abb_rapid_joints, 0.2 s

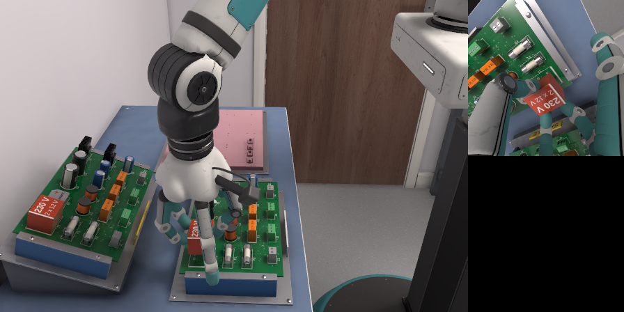R joints -37 51 87 -5 45 41, 539 339 86, 0 -8 -100, 100 0 0, 36, tips 0 -27 147, 89 -29 145, 15 21 147, -15 21 146, -90 -29 145. Torso joints 816. Base. Camera 454 846 516, 5 -86 -51, -100 -5 -1
MoveAbsJ [-36.7,50.6,87.5,-5.2,44.9,40.5], vmax, fine, tool0;
g_MoveTo 36.1;
Set_thumb [0.0,-26.7,146.8];
Set_index [89.1,-29.0,145.0];
Set_middle [15.3,20.8,146.7];
Set_ring [-15.0,20.8,146.5];
Set_little [-89.6,-28.8,144.9];
Set_torso [815.8];
Set_base [0.0,0.0,0.0];

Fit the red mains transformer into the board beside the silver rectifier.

MoveAbsJ [-36.6,52.3,87.2,-5.0,43.2,40.4], vmax, fine, tool0;
g_MoveTo 21.3;
Set_thumb [0.0,-11.6,139.7];
Set_index [88.8,-28.8,145.2];
Set_middle [11.9,9.2,142.1];
Set_ring [-11.9,7.9,141.4];
Set_little [-89.4,-28.6,145.0];
Set_base [-0.1,-0.2,0.0];
